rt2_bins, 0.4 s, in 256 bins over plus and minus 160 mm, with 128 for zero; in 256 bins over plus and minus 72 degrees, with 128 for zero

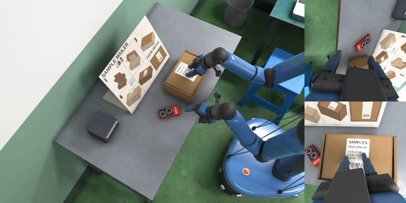R 632 2 903, 54 12 -83, 23 -97 1, 42. L 500 222 918, 58 1 -82, 82 2 58, 84. Base. Camera 375 766 2180, 24 -36 -90, -87 -50 -3

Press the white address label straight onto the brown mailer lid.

0 141 128 122 128 128 128 141 128 128 128 128 128 128 26 128 128 128
